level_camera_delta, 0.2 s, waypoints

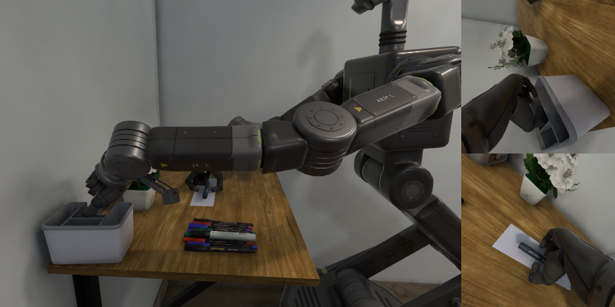R -68 339 738, 0 100 0, -100 0 0, 22, tips 17 21 107, 17 73 107, 6 44 74, -10 41 65, -21 39 59. L -279 271 480, -67 74 -9, 7 -7 -100, 12, tips 17 -28 107, 17 -66 108, 7 -44 74, -10 -41 64, -22 -40 58. Camera 1087, 1 27 96, 100 -3 0

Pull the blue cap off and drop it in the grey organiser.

R500494500500500500501t500499500i500500500m500500500r500500501l500500500 L500495500500500500501t500500500i500500500m500500501r500500501l500500500
